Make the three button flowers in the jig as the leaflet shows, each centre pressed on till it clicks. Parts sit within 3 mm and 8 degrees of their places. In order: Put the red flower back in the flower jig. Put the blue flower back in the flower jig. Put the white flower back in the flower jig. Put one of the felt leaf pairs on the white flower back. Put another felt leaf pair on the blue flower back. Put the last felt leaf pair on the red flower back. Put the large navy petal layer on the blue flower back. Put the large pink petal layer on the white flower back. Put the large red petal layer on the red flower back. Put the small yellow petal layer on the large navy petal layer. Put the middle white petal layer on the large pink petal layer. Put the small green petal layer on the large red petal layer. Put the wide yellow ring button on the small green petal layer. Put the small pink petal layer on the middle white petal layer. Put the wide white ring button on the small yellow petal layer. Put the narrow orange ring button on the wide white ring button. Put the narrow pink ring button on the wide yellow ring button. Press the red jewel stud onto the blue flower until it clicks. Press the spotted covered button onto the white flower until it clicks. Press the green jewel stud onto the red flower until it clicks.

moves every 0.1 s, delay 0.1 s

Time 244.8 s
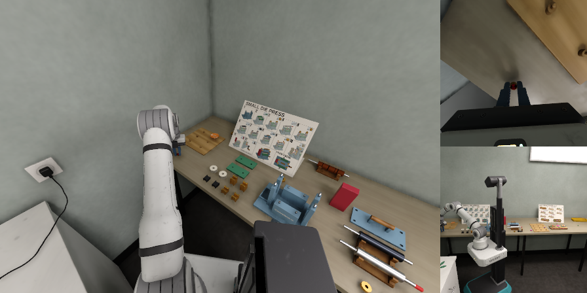C539 R440661435499600500599500514014e457561351 E418539

R534450476499508500500
R543459468499508500500
R549468463499508500500
R551470462500508499500
R552471462500508499500
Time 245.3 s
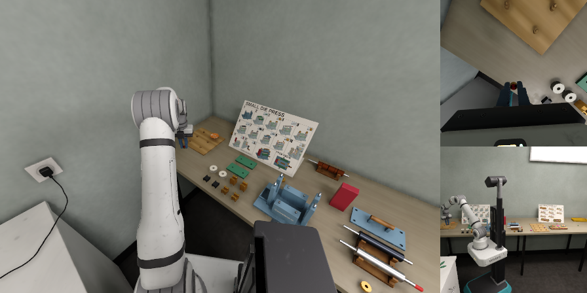C539 R459639420500600500600500500014e469540334 E418539

R552472461499507500500
R552472461499507500500
R551472462499507500500
R551472462499508499500
R549473464499507499500
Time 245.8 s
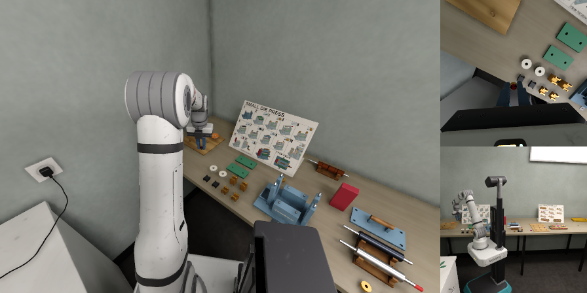C539 R485625401499600500599501488014e479528315 E418539

R539478471499506500500
R527485480499504500500
R514493490
hold
R501500499
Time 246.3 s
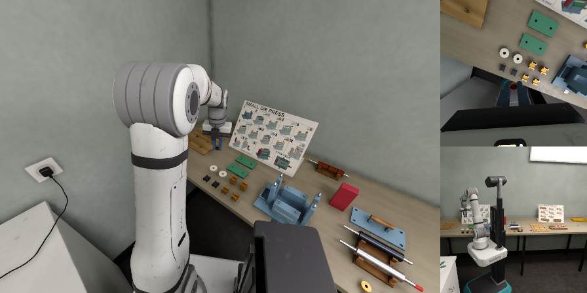C539 R500617390500600500598500480014e482524306 E418539

hold
hold
B498500498
B493500491
B485500480
R502500500 B477501466
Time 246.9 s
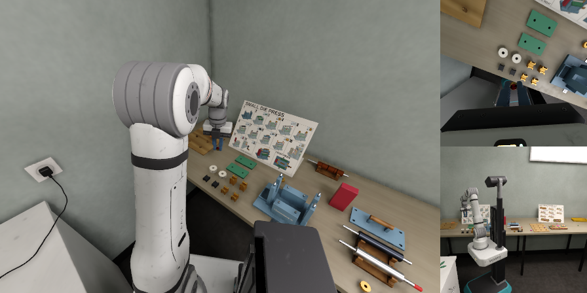C539 R500617390500600499598500480014e484524306 E418539

B469501454
B462502442
R502500500500501500500 B456502432
B452503422
B448505413
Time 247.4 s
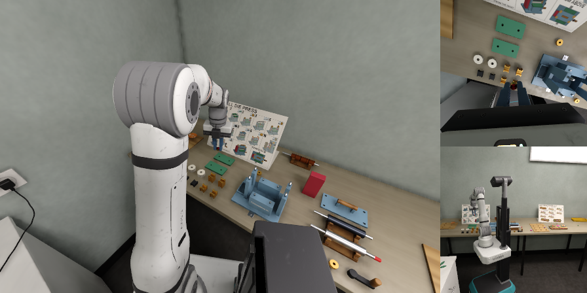C539 R500617390500600499598500479014e485524306 E418539

B446506408
R501499499 B446506405
B446508408
B448511413
B451511420
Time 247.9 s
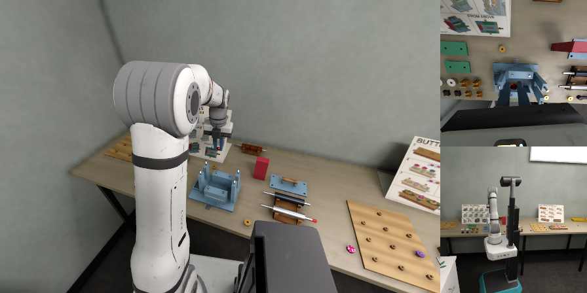C539 R501617390500600499598500479014e486524307 E418539

B455513433
B459516448
R500499498 B467516458
R498501501 B475517469
B482520487
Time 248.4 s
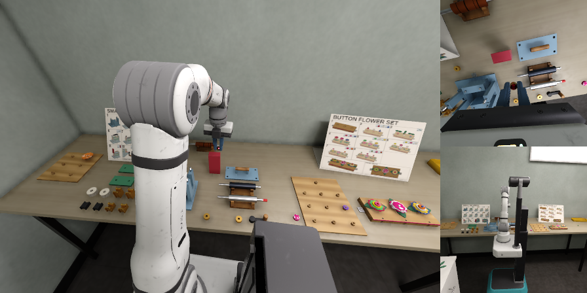C539 R500617390500600500598500479014e483524306 E418539

R499499498 B491521499
R497500500 B496521505
B496521505
B492521504
B488521504
